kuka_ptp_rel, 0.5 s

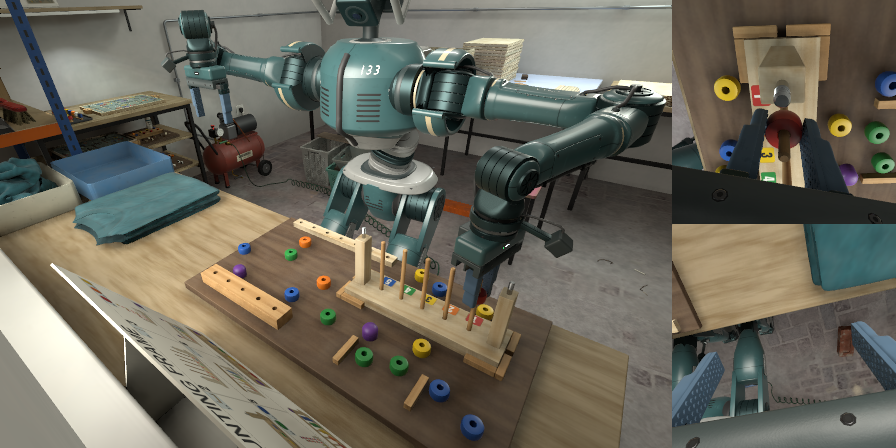R joints 118 82 -87 131 -66 110 -127, 286 -321 282, 0 0 -100, 0 -100 0, 110. L joints 108 87 -112 111 -91 86 -81, 368 436 123, 0 0 -100, 97 -25 1, 29. Torso joints 334. Base. Camera 848 534 530, -66 -53 -52, -61 79 -3

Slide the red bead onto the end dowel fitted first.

L: PTP_REL {A1 -3.01, A2 -0.63, A3 -1.47, A4 -0.67, A5 -1.42, A6 -4.10, A7 0.10}
L: GRIP(38.8)
